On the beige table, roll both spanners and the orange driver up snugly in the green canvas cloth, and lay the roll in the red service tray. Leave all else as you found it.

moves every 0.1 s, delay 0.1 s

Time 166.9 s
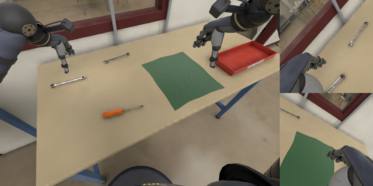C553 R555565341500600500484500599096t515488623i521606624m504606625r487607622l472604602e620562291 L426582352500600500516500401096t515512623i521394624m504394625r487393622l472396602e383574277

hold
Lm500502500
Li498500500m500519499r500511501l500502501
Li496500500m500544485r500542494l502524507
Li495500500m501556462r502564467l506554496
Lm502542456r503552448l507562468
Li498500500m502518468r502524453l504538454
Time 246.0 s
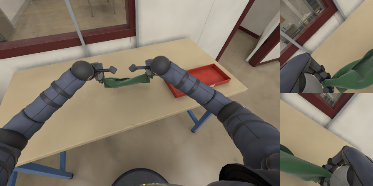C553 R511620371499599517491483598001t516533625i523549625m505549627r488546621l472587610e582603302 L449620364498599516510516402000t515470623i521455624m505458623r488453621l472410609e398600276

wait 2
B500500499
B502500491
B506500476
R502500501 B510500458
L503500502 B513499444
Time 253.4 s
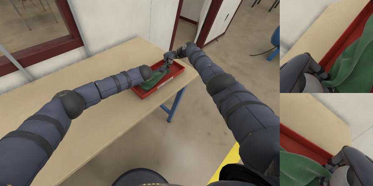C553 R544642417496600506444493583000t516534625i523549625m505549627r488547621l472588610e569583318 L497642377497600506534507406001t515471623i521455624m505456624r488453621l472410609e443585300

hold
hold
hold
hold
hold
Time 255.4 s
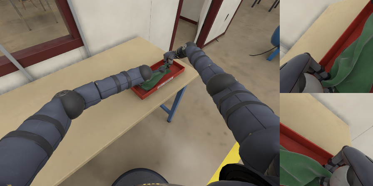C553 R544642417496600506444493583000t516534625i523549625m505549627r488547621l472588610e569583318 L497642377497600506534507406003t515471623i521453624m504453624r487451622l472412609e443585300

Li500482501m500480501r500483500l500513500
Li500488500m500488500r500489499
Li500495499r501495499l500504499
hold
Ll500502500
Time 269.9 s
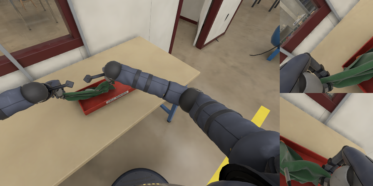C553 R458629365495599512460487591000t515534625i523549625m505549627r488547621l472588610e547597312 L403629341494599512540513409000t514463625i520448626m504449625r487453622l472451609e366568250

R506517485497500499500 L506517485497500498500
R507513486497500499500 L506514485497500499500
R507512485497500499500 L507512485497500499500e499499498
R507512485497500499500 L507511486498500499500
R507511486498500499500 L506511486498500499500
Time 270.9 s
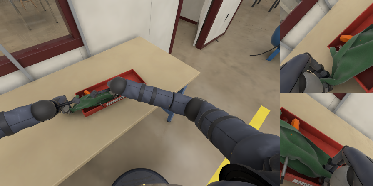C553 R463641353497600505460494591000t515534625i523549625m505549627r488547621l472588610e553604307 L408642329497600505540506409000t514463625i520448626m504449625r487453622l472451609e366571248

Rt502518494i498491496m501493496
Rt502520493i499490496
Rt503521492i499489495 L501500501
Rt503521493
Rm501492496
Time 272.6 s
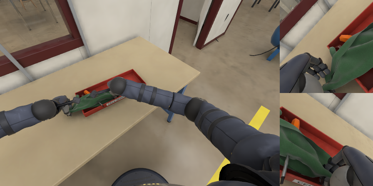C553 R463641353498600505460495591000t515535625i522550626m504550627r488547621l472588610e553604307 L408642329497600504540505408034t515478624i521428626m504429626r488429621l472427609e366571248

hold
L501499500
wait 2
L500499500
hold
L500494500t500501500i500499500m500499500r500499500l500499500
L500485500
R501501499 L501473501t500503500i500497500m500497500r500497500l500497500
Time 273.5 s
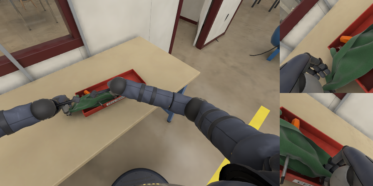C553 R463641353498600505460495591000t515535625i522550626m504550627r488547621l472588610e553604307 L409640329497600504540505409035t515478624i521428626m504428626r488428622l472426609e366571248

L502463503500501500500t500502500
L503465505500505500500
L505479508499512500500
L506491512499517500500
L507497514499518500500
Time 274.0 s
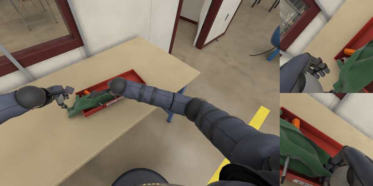C553 R464642353498600505460495591000t515535625i522550626m504550627r488547621l472588610e553604307 L410626332498600504529505404039t515480624i521426626m504426626r488425622l472423609e364566247

L508498514499518500500
L508499514499519500500e501495506
L508499514500519500500e501493507
L507498514500518500500e502496508
L508498514499518499500
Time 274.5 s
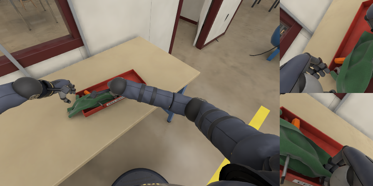C553 R464642353498600505460495591000t515535625i522550626m504550627r488547621l472588610e553604307 L414625339499600503495503400040t515480624i521426626m504426626r488425622l472423609e365563250

L508498515499519499500
L508498515499519500500
L508498514500519500500
L507498514500518500500
L507498514499518500500
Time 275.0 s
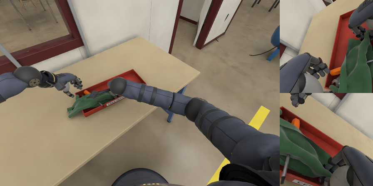C553 R464642353498600505460495591000t515535625i522550626m504550627r488547621l472588610e553604307 L418624347500600502461502408040t515480624i521426626m504426626r488425622l472423609e367563256

L508498514499519500500
L508499514500519500500
L507499512500515500500
L504499506500508500500
hold
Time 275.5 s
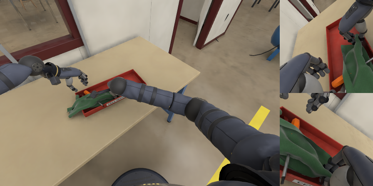C553 R464642353498600505460495591000t515535625i522550626m504550627r488547621l472588610e553604307 L422623354501600500435501424040t515480624i521426626m504426626r488425622l472423609e372564265

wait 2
Rt502515495i498491497m501493497
Rt501513496i498492497m501494497
Lt500505501i500494501m500497500r500503499
Lt500516501i501485501m500488501r501517491l502510499
Lt500525500i502475500m501477501r501530474l505528488
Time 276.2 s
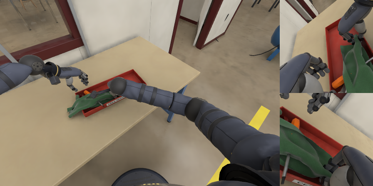C553 R464642353498600505460495591000t514535625i521551626m504550627r488547621l472588610e553604307 L422623354501600500435501424044t515483625i521422626m504424626r488427621l472423609e372564265

Lt500526498i502476498m502473500r502529456l507538466
Lt500518497i502486498m502480498r500517456l505526458
Li501493498r500505474l501509465
Lr501501489l500501485
Lr501499497l501500496
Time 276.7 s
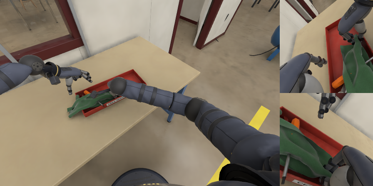C553 R464642353498600505460495591000t514535625i521551626m504550627r488547621l472588610e553604307 L422623354501600500435501424096t515511623i524395625m506395625r489460569l478461564e372564265

Rt501512496 Lr501500498l501500498
Rt501511497i500492497 Lr500500498l501500498
Lr500500499
Ll500500499
Rt501513496
Rt501511496
Ll500499499
hold
hold
Rt501512497
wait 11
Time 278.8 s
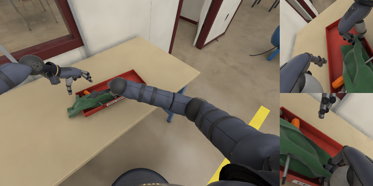C553 R464642353498600505460495591000t515534625i522550625m504549627r488547621l472588610e553604307 L422623354500600500435501424096t515512623i524394624m506394625r490460566l479461560e372564265

hold
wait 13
L501503501502500502500t500489501i500505501m500506500
L503505501503500504500t500483501i500512501m500513500e501496503
L504507501504500506500t500484501i500513500m500513500
L504507501505500506500t500486500i500511499m500513500
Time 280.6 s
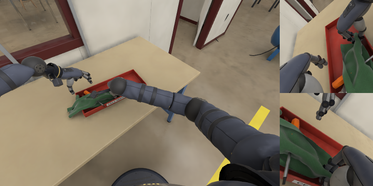C553 R464642353498600505460495591000t515534625i522550625m504549627r488547621l472588610e553604307 L423625354497600503435500424081t515499624i524403626m506403625r490460566l479461560e372564266

L504508501505500506500t500486500i500511500m500512500
R500500500 L503508501505500505500t500488500i500514500m500512500
L503508500504500504500t500495500i500512500m500511500
L503508500t500497500i500505500m500505500
L502508500501500501500t500502500m500501500
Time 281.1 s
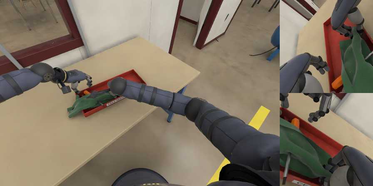C553 R464642353498600505460495591000t515534625i522550625m504549627r488547621l472588610e553604307 L424629355488599511435501424047t515484624i524422625m506421625r490460566l479461560e373564266

L501508501t500496500i500502500m500501500r500500499
L500508500t500499500i500502500m500502500r500500499
L500508500t500495500i500503500m500503500
L500509500t500501500i500501500r500500501
L500509500t500501500
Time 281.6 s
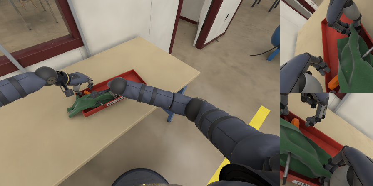C553 R464642353498600505460495591000t515534625i522550625m504549627r488547621l472588610e553604307 L424633355487598512435501424042t515481624i524424625m506424625r490460565l479461560e373566267

L500508500
L500508500
L500508499
L500507499
L500504500
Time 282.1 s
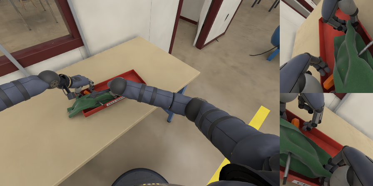C553 R464642353498600505460495591000t515534625i522550625m504549627r488547621l472588610e553604307 L424638355487598512435501424043t515483624i524424625m506424625r490460566l479461560e374568267

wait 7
Rt501513496
hold
Ri498492497
Rt501514496
hold
hold
Rt502515495m500494497
Ri499491497
Rt502516495
hold
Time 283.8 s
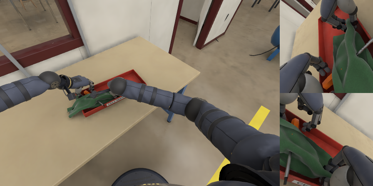C553 R464642353498600505460495591000t514534625i521550625m503549627r488547621l472588610e553604307 L424639355487598512435501424044t515483624i524424625m506424625r490460566l479461560e374569267

hold
Rt502516495
Rt502517495i500490496
hold
Ri499490496
Rt502518494m501493496
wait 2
Rt502519494i499489496
Lt500495500i500504500m500504500
Rt503519493
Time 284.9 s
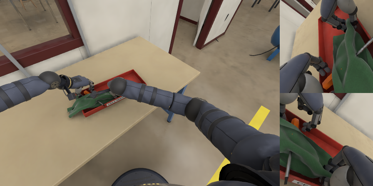C553 R464642353498600505460495591000t514534625i522549625m503549626r488547621l472588610e553604307 L424639355487598512435501424043t515483624i524425625m506424625r490460566l479461560e374569267

Rt503521493i498489496 Li500504500m500504500
Lt500496500i500504500m500504500
Li500504500m500504500
Rt503521492m502492496 Lt500496500i500504500m500504500
Lt500496500i500504500m500504500
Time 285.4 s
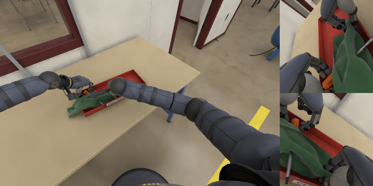C553 R464642353498600505460495591000t514535625i521550625m503549626r488547621l472588610e553604307 L424639355487598512435501424030t515476624i524431625m506431625r490460566l479461560e374569267

Rm501492496 Lt500496500i500504500m500504500
Lt500496500i500504500m500504500
Lt500496500i500505500m500504500
Lt500496500i500505500m500504500
Lt500496500i500499500m500504500
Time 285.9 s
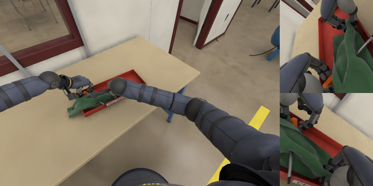C553 R464642353498600505460495591000t514535625i521550625m503549627r488547621l472588610e553604307 L424639355487598512435501424019t515471624i524437626m506437625r490460566l479461560e374569267

Lt500501500i500499500m500505500
Lm500505500
Lt500499500i500501500m501500500
Lt501490498i499505499m500501499r500500499l500500499
Lr500500497l500500498
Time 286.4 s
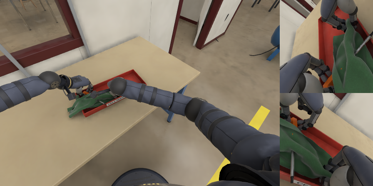C553 R464642353498600505460495591000t514535625i521550625m503549626r488547621l472588610e553604307 L424639355487598512435501424017t515471625i524436626m506441625r490460566l479461560e374569267

Lm500503499l501500497
Lr500500497
Lm500504498r500500497l501499498
Lr500499498l500499498
Lr500499498
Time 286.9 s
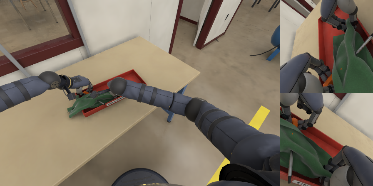C553 R464642353498600505460495591000t514535625i521550625m503549626r488547621l472588610e553604307 L424639355487598512435501424015t515468624i523437626m506441625r490460562l479460556e374569267

L500496500i500504499
L499492501
L497489502t500493498
L496488503i500503499m500501500
L494490506t500497499m500501500
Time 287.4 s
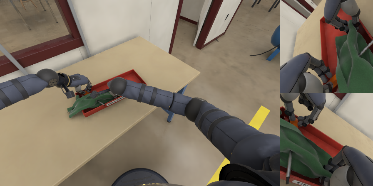C553 R464642353498600505460495591000t514535625i521550625m503549626r488547621l472588610e553604307 L423635356487598512435501424005t516462623i523441625m506444623r490459561l479460555e374568267

L490493510t500497499
L489496510t500502502i500502501m500502502r500501505l500501505
Lt499502502
L498500501i500502501m500503501
Lt500497501i500504500m500504500
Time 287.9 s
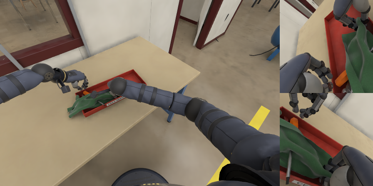C553 R464642353498600505460495591000t514535625i521550625m503549626r488547621l472588610e553604307 L420633359487598512435501424003t515462624i524443625m506446626r490460565l479461559e374566268

Li500505500
L501500499499500499500t500509500i500492500m500488500
L503500498498499497500t500519500i500484500m500483499
L505500497497499496500t500519500m500482500
L505500496497499496500i500487500m500487500
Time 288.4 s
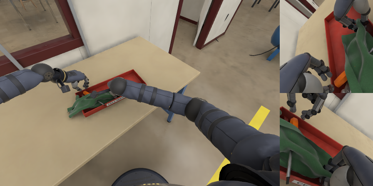C553 R464642353498600505460495591000t514535625i521550625m503549626r488547621l472588610e553604307 L420633359490599510436501423022t515472625i524435626m506436625r490460566l478461560e374567268

L505500496497499496500
L505500496497499496500
L505500496497499496500
L505500496497499496500
L505500496496499496500
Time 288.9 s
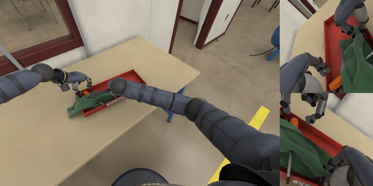C553 R464642353498600505460495591000t514535625i521550625m503549626r488547621l472588610e553604307 L423633356497600504437501422039t515480625i524426626m506426625r490460566l478461560e374567268

L505500496496499496500
L504502497
L502506498499500498500
L501509499
L500509500500500500500
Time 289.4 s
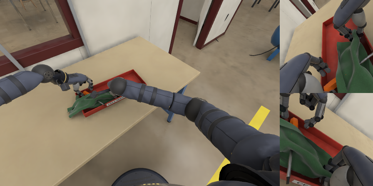C553 R464642353498600505460495591000t514535625i521550625m503549626r488547621l472588610e553604307 L425635355502600499438501422039t515480625i524426626m506426625r490460566l478461560e374569268

L500509501
L500510500
L500510499
L500509500
L500506500
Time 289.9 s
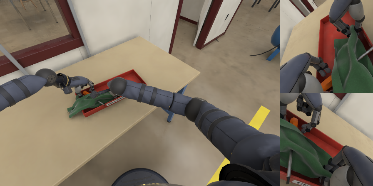C553 R464642353498600505460495591000t514535625i521550625m503549626r488547621l472588610e553604307 L425640355502600500438501422039t515480625i524426626m506426625r490460566l478461560e375571268

hold
hold
Lt500493500i500506500m500505500
hold
Li500506500m500505500
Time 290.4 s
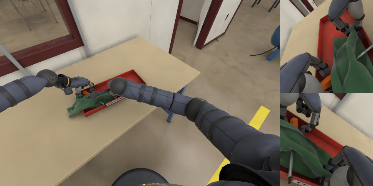C553 R464642353498600505460495591000t514535625i521550625m503549626r488547621l472588610e553604307 L425641355502600500438501422036t515479625i524429626m506428625r490460566l478461560e375572268

Lt500493499i500506500m500505500
Lt500493499i500506500m500505500
Li500506500m500505500
Li500506500m500505500
Lt500498500i500501500m500505500
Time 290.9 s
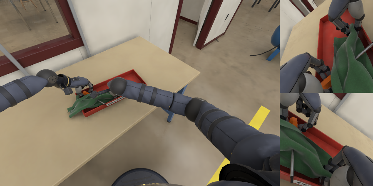C553 R464642353498600505460495591000t514535625i521550625m503549626r488547621l472588610e553604307 L425641355502600500438501422021t515473624i524437626m506437625r490460566l478461560e375572268

Lt501500500m500505500
Lt501498500i500504499m500501500
L500502500t501488497i499508498m500503498r500500499l500500498
Lt502480494i498512496m499507496r500500497
Lt502474492i498512496m499510496l501500497
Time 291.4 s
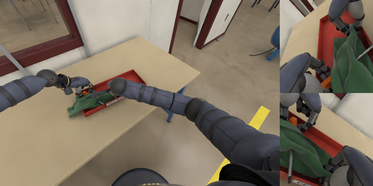C553 R464642353498600505460495591000t514535625i521550625m503549626r488547621l472588610e553604307 L425641355502600500438501422019t515473624i524440626m506440625r490460565l478461559e375572268

Lt502476492m499509496r500500497
Li498512496m500509496r500500497l501499497
Lr500500497
Lr500500497l500500498
Lr500500497l500500498
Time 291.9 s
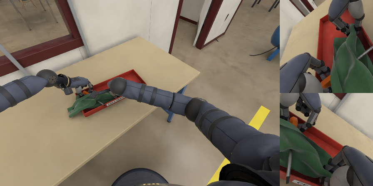C553 R464642353498600505460495591000t514535625i521550625m503549626r488547621l472588610e553604307 L425641355502600500438501422016t514471624i524440625m506440625r490460560l479460555e375572268

hold
Lr500499498l500499498
hold
hold
Lt503478493r499499499l500499498
hold
hold
Lr500499499
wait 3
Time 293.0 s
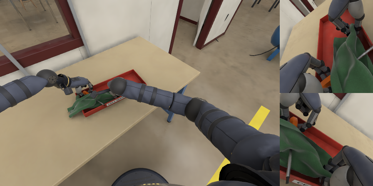C553 R464642353498600505460495591000t514535625i521550625m503549626r488547621l472588610e553604307 L425641355502600500438501422016t514471624i524440625m506440625r490458556l478458551e375572268

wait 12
L500497500502500502500
L499492501504500505500
L499488501505500506500
L499487501505500506500e496488498
L496488503505500506500
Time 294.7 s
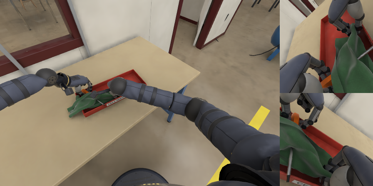C553 R464642353498600505460495591000t514535625i521550625m503549626r488547621l472588610e553604307 L425637355495600505438501422016t515471624i524440626m506440625r490458556l478458551e375570267

L493490506504500504500
L489494509502500502500
L485497511
L484498512
L484499511
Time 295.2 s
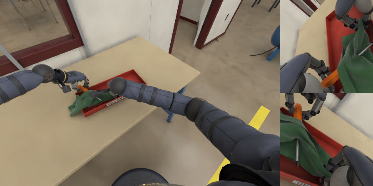C553 R463641353497600505460495591000t514535625i521550626m503549626r488547621l472588610e553604307 L419634360490599510438501422016t516471624i524439626m506441624r490458556l478458551e374567268

L484499511
L484498512t499478493i498514495r500499500
L484498512
L485498511
L486498511
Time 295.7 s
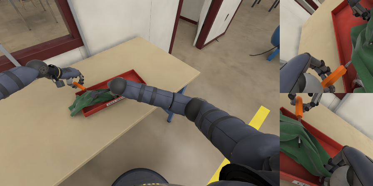C553 R463641353498600505460495591000t515535625i521551626m503549626r488547621l472588610e553604307 L411633366490599509438501421016t517470624i525439626m506441624r490457556l478458551e376568270

L488498510
L492499506
L496499502t498479492
hold
hold
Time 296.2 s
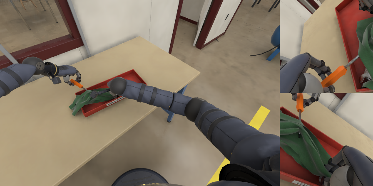C553 R464642353498600505460495591000t515535625i521551626m503549626r488547621l472588610e553604307 L406633369490599509438501421015t516470624i525439626m506441624r490457556l478458551e377568272

L500500500
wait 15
Lt498479493
hold
hold
hold
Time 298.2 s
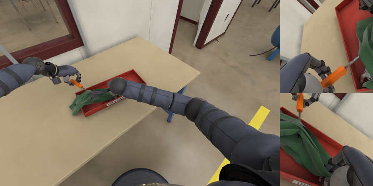C553 R464642353498600505460495591000t515535625i521551626m503549626r488547621l472588610e553604307 L406633369490599510438501421015t515470624i525440626m506441624r490457556l478458551e377569272

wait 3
L495499502500499501500
L490498505501498502500
L488497507501498502500
L488496508501498502500
L487496508501497502500
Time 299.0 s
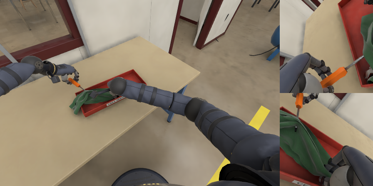C553 R464642353498600505460495591000t515535625i521551626m503549626r488547621l472588610e553604307 L402632371487599510441501420015t514470624i525440626m506440625r490457556l478458551e378568272

L488497507502497502500
L488497507502497502500
L487498507502498502500
L488498507501498502500t502479493
L489498506501498502500e502495504
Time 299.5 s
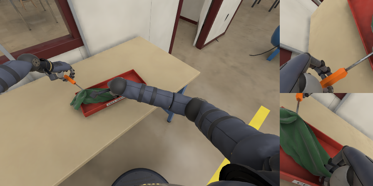C553 R464642353498600505460495591000t515535625i521551626m503549626r488547621l472588610e553604307 L395631376483598513445501417015t513470623i525441625m506440625r490457556l478458551e379568274

L494497504e501495503
L498499501500499501500t505480493
L501500500
hold
hold
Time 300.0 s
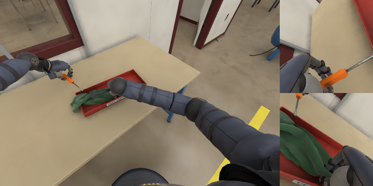C553 R464642353498600505460495591000t515535625i521551626m503549626r488547621l472588610e553604307 L393630377481597512446500416014t513470623i525441625m506440625r490457556l478458551e379567275

hold
hold
hold
Lt505479494i497512495
hold
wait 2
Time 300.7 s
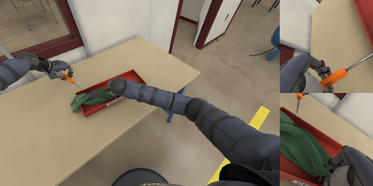C553 R464642353498600505460495591000t515535625i521551626m503549626r488547621l472588610e553604307 L393630377481597512446500416015t513470624i524441625m506440625r490457556l478458551e379567275

hold
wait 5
Lt505479493
hold
hold
hold
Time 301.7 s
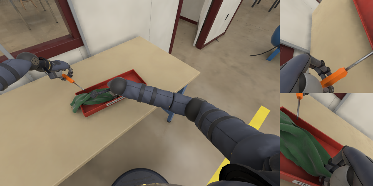C553 R464642353498600505460495591000t515535625i521551626m503549626r488547621l472588610e553604307 L393630377481597512446500416014t514470624i524441625m506440625r490457556l478458551e379567275

hold
hold
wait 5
L500490500500495499500
L500482500501489499500
L499481498501485499500
